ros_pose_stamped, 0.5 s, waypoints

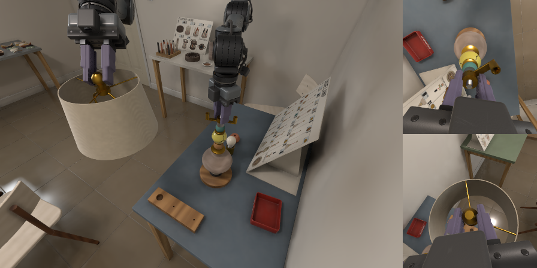R 775 -98 1261, 72 9 -69, 14 -99 1, 26. L 630 167 1066, 0 0 -100, -81 -58 0, 26. Base. Camera 1105 139 1428, -73 -6 -68, -8 100 0
right_pose: {position: {x: 0.7746, y: -0.0976, z: 1.2606}, orientation: {x: -0.917, y: -0.066, z: -0.394, w: 0.023}}
right_gripper: {position: 0.0260}
left_pose: {position: {x: 0.6300, y: 0.1674, z: 1.0658}, orientation: {x: 0.889, y: -0.457, z: 0.002, w: 0.000}}
left_gripper: {position: 0.0263}
base: {forward: 0.0000, left: 0.0000, turn_left: 0.000}

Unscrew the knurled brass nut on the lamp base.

right_pose: {position: {x: 0.7746, y: -0.0976, z: 1.2612}, orientation: {x: -0.916, y: -0.066, z: -0.394, w: 0.024}}
right_gripper: {position: 0.0150}
left_pose: {position: {x: 0.6300, y: 0.1674, z: 1.0659}, orientation: {x: 0.996, y: 0.088, z: 0.000, w: -0.001}}
left_gripper: {position: 0.0121}
base: {forward: 0.0000, left: 0.0002, turn_left: 0.000}
